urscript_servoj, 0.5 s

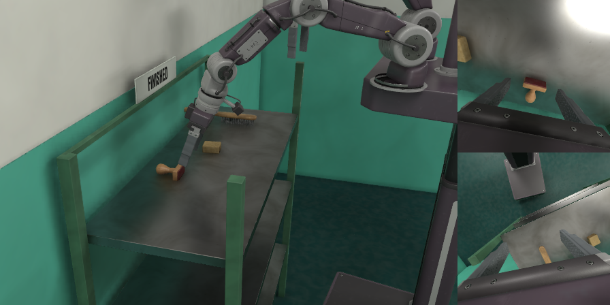R joints -29 25 89 0 66 29, 407 3 287, 0 0 -100, 0 100 0, 110. L joints 33 64 69 14 28 -30, 548 474 74, 33 9 -94, -26 97 0, 97. Torso joints 829. Camera -58 1478 600, 40 -82 -41, -90 -44 2
servoj([-0.5010, 0.4353, 1.5578, -0.0004, 1.1487, 0.5017]) # right
rq_move(0) # right
servoj([0.5820, 1.1233, 1.2101, 0.2439, 0.4835, -0.5178]) # left
rq_move(30) # left
set_torso([0.829])

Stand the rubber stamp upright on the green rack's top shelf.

servoj([0.5902, 1.1671, 1.1510, 0.2888, 0.4787, -0.5998]) # left
